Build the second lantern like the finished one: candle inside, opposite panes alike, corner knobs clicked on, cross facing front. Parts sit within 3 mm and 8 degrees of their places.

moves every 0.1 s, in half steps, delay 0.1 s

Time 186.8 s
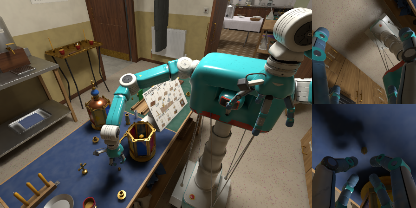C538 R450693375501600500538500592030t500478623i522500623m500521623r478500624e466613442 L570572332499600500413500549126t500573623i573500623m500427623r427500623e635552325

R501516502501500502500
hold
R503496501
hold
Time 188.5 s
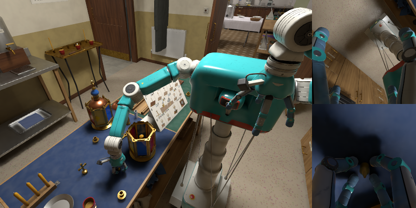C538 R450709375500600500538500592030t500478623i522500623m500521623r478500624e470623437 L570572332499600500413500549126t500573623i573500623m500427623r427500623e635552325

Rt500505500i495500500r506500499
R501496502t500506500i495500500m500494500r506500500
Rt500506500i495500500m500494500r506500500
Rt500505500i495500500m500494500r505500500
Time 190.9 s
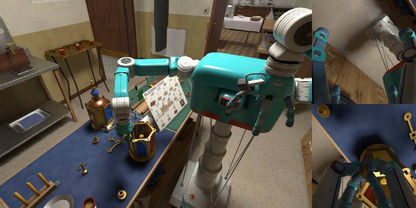C538 R468655382499600499530501596009t500488623i513500623m500510623r490500622e463593454 L570572332499600500413500549126t500573623i573500623m500427623r427500623e635552325

R593482537499486498500
R590500534500486500500
R577516528502488499500
R545526517
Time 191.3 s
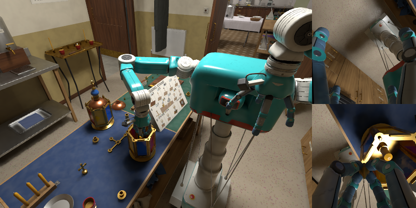C538 R489654391499600500519500598009t500488623i513500623m500510623r490500622e463591458 L571572332499600500413500549126t500573623i573500623m500427623r427500623e635552325

R520528507499498498500
R506516504
hold
hold
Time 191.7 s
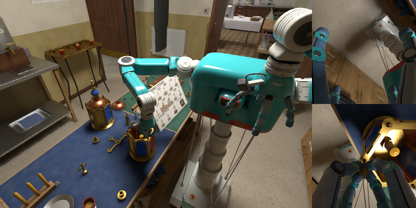C538 R492658392500600500518500598009t500488623i513500623m500510623r490500622e463593458 L570572332499600500413500549126t500573623i573500623m500427623r427500623e635552325

R500498500i476499484m501476484r523499485
R500498500
Ri475499484m501476484r523499485
Ri475499484m501476484r523499485
R500498500i475499483m501476484r523499485
Ri475499483m501476484r523499485
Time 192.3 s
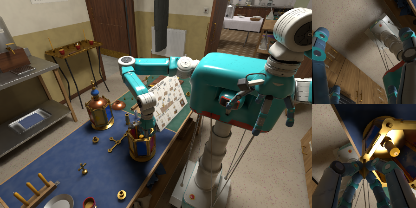C538 R491658391500600500518500598009t500488623i512500622m500510623r490500622e463593458 L571572332499600500413500549126t500573623i573500623m500427623r427500623e635552325

Ri476499483m501476484r523499485
Ri476499483m501476484r523499485
Ri476499484m501476484r523499485
R503500501i476499484m501476484r523499485
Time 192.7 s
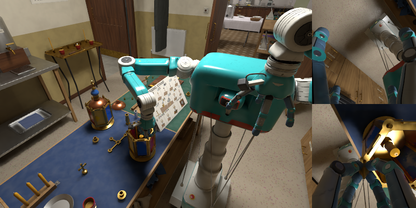C538 R491658391500600500518500598009t500488623i512500622m500510623r490500622e463593458 L571572332499600500413500549126t500573623i573500623m500427623r427500623e635552325

R503504503499500503500i476499484m501476484r523499485
R504508505500498504500i476498484m501476484r523498485
R504508505i476498484m501476484r523498485
R503508503501500502500i476498484m501476484r523498485
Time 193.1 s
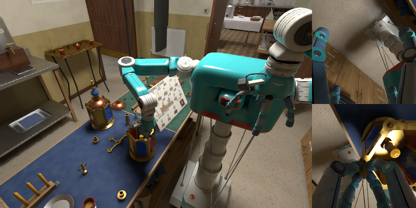C538 R492660392498600499517501599009t500488623i512500622m500510623r490500622e463594457 L571572332499600500413500549126t500573623i573500623m500427623r427500623e635552325

R503506501i476498484m501477484r523498485
R503506501i476498484m501477484r523498485
R501508502i476498484m501477484r523498485
R501510502i476498484m501477484r523498485
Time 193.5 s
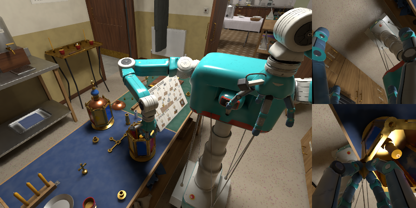C538 R492662392498600500517501599009t500488623i512500622m500510623r490500622e463595457 L571572332499600500413500549126t500573623i573500623m500427623r427500623e635552325

R501512502i476498484m501477485r523498485
R501516502i476498485m501477485r523498485
R502516499i476498484m501477485r523498485
R503514501i476498484m501476484r523498485
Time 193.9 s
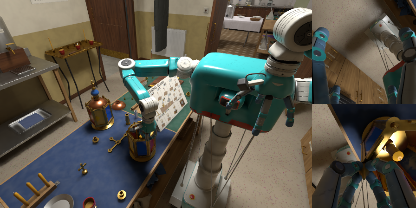C538 R492664392498600500517501598009t500489622i512500622m500511623r490500622e463596457 L571572332499600500413500549126t500573623i573500623m500427623r427500623e635552325

R503518501i476498484m501476484r522498485
R503518501500500500500i476498484m501476484r522498485
Ri476500485r523500484
R503514501
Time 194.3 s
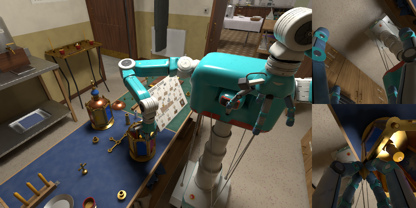C538 R492665392497600499517502598009t500489622i512500622m500510622r490500622e463597457 L571572333499600499413499549126t500573623i573500623m500427623r427500623e635552325

R503506501
R503502501
R503498501
R503494501
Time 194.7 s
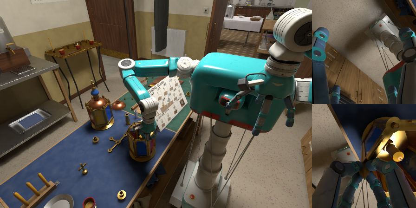C538 R492665392497600499517501598009t500489622i513500623m500511622r491500622e463597457 L570572332499600500413500549126t500573623i573500623m500427623r427500623e635552325

hold
R502494499
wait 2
Rt500512493i482500489m500482489r517500490
Rt500504498i494500497m500494497r505500497
R503496501t500499500i501500500m500501500r499500500
Rt500498500i502500500m500502500r498500500
Rt500497500i503500500m500503500r497500500
R501494502t500496500i504500500m500505500r495500500
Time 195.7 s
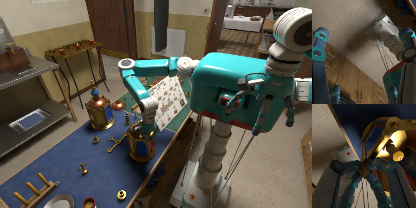C538 R492664392498600499517501598014t500486623i516500623m500513623r488500623e463597457 L570572332499600500413500549126t500573623i573500623m500427623r427500623e635552325

R501484502t500493500i507500499m500509500r491500500
R499470503i505500500m500510500e499480503
R497454508500498500500m500506500r494500501e499468515
R489446521500492500500m500502500e504462526
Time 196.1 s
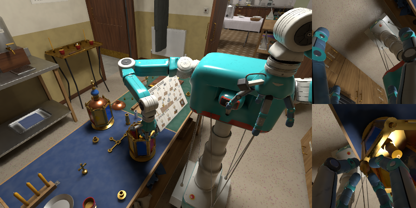C538 R492660392497600499517501599028t500480623i521500623m500521623r481500622e463593458 L570572332499600500413500549126t500573623i573500623m500427623r427500623e635552325

R471458552502482499500
R454478580501472497500
R449492590501466497500
R453496584501468497500
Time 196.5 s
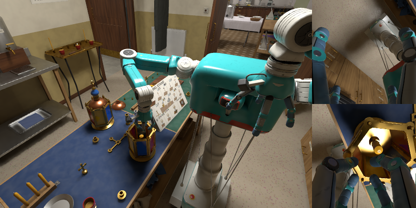C538 R486653402498600499505501600030t500479623i521500623m500522623r479500623e465585470 L571572332499600500413500549126t500573623i573500623m500427623r427500623e634553325

R464498563501476497500
R475500542502484499500
R487500522502492499500
hold
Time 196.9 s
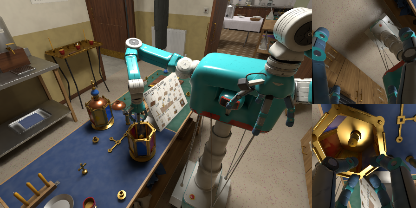C538 R477653416500600500485500599030t500479623i521500623m500522623r479500623e471576485 L571572332499600500413500549126t500573623i573500623m500427623r427500623e634553325

hold
hold
B497500500
B488500500
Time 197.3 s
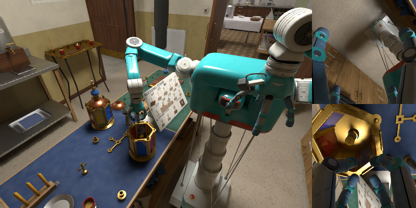C538 R477654417500600500485500599030t500479623i521500623m500522623r479500623e471576485 L571572332499600500413500549126t500573623i573500623m500427623r427500623e635553326

B476500499
B464500498
B454500498
B446500497
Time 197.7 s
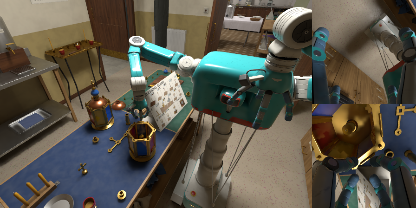C538 R483654427500600500485500599030t500479623i521500623m500522623r479500623e478576499 L577572343499600500413500549126t500573623i573500623m500427623r427500623e642553339

B441500496
B437500496
B437500496
B441500496
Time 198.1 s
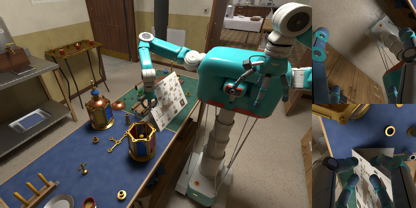C538 R496654451500600500486500599030t500479623i521500623m500522623r479500623e492576522 L589572366499600500413500550126t500573623i573500623m500427623r427500623e654553361

B447500497
B456500497
B466500497
B478500497
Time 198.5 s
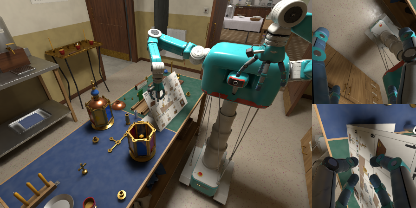C538 R506653470500600500486500599030t500479623i521500623m500522623r479500623e502576540 L599572385499600499413500550126t500573623i573500623m500427623r427500623e664553378

hold
hold
hold
hold
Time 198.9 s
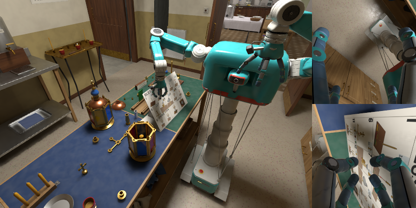C538 R508654473500600500487500599030t500479623i521500623m500522623r479500623e503576542 L600572387499600500414500550126t500573623i573500623m500427623r427500623e664553380

hold
hold
hold
hold
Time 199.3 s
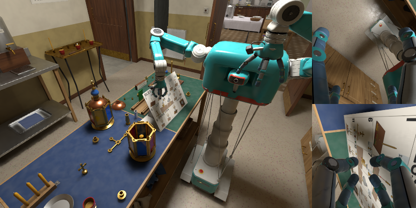C538 R508653474500600500487500599030t500479623i521500623m500522623r479500623e503576542 L601572388499600499414500551126t500573623i573500623m500427623r427500623e664553380

hold
hold
R501478504 B500500500
R499456503
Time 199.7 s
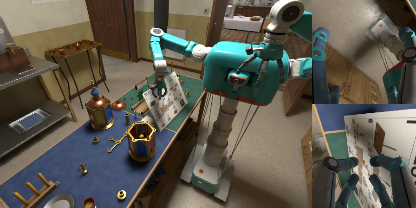C538 R508653474500600500487500599030t500479623i521500623m500522623r479500623e504575543 L600572388499600500414500551126t500573623i573500623m500427623r427500623e664553380

R495430508
R488414520
R472422543
R455444562
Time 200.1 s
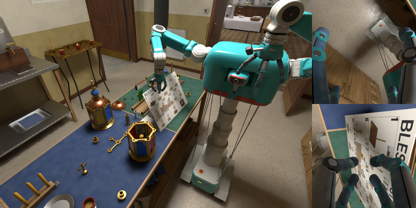C538 R506638477500600500487500599030t500479623i521500623m500522623r479500623e510568549 L600572388499600500414500551126t500573623i573500623m500427623r427500623e664553380

R445480575
R441516581
R440542579
R443552575
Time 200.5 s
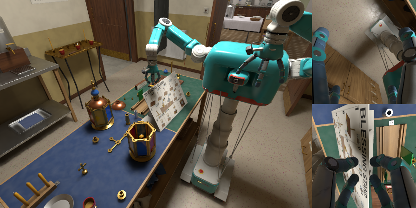C538 R493637493500600500487500599030t500479623i522500623m500522623r479500623e519561558 L600572388499600500414500551126t500573623i573500623m500427623r427500623e664553380

R445556575
R445556575
R444556573500500500500
R446556572
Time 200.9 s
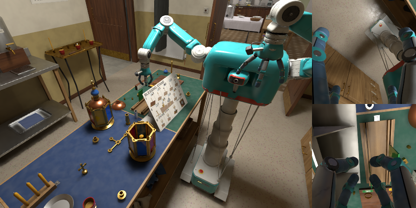C538 R481649508500600500487500599030t500479623i522500623m500522623r479500623e520561558 L600572388499600500414499551126t500573623i573500623m500427623r427500623e664553380

R444556573
R444556573
R446556572
R446558572
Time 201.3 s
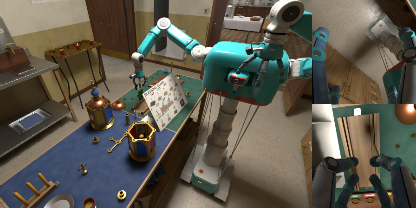C538 R468662524500600500487500599030t500479623i522500623m500522623r479500623e515565556 L600572388499600500414499551126t500573623i573500623m500427623r427500623e664553380

R448560571
R451564568
R453570563
R458578557
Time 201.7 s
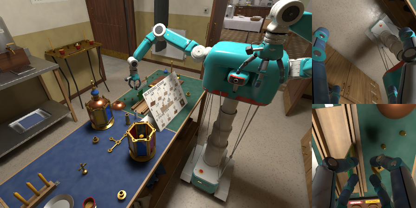C538 R456677539500600500487500599030t500479623i522500623m500522623r479500623e508576551 L600572388499600500414499551126t500573623i573500623m500427623r427500623e664553380

R464582546
R474578533
R486564520
R495544508e489542483
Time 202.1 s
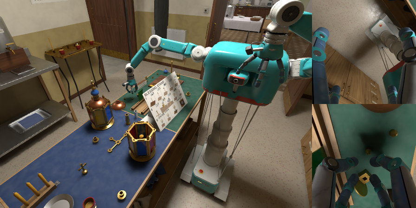C538 R449694547500600500487500599030t500479623i522500623m500522623r479500623e502592545 L600572388499600500414500551126t500573623i573500623m500427623r427500623e664553380

R499520503500500500500e494522490
Re499506496
hold
R500498500
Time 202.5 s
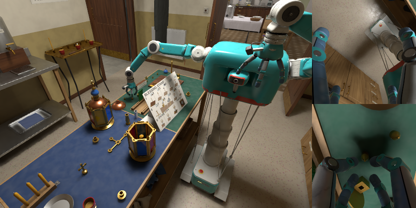C538 R449698548500600500487500599030t500479623i522500623m500522623r479500623e501594544 L600572388499600500414500551126t500573623i573500623m500427623r427500623e664553380

hold
hold
R500514500
R498532501
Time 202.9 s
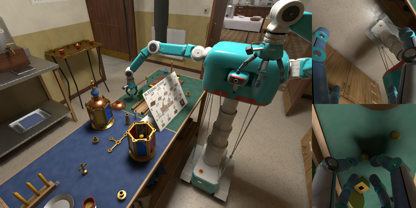C538 R449699548500600500487500599030t500479623i522500623m500522623r479500623e501596544 L600572388499600500414500551126t500573623i573500623m500427623r427500623e664553380

R498538501
R500532500
R500526500
R501520502
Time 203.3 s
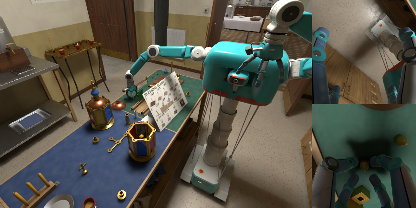C538 R448706548500600500487500599030t500479623i522500623m500522623r479500623e500602542 L600572388499600500414500551126t500573623i573500623m500427623r427500623e664553380

hold
hold
hold
hold
